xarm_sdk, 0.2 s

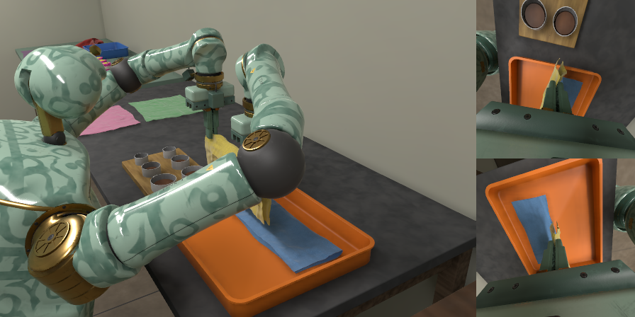R 537 -127 207, 0 0 -100, -100 2 0, 2. L 545 118 208, -2 1 -100, 100 -3 -2, 2. Base. Camera 105 -819 606, 44 80 -41, 87 -49 -4
right.set_servo_cartesian([537.2, -127.0, 207.1, 179.9, 0.2, -91.0])
right.set_gripper_position(18)
left.set_servo_cartesian([545.3, 117.9, 208.1, -178.7, -0.4, 88.5])
left.set_gripper_position(18)
base.move(0.0, 0.0, 0.0)

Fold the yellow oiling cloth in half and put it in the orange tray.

right.set_servo_cartesian([537.1, -125.9, 207.3, 180.0, 0.1, -90.9])
right.set_gripper_position(28)
left.set_servo_cartesian([545.3, 119.0, 208.1, -178.7, -0.2, 88.6])
left.set_gripper_position(28)
base.move(-1.2, -34.3, 0.0)
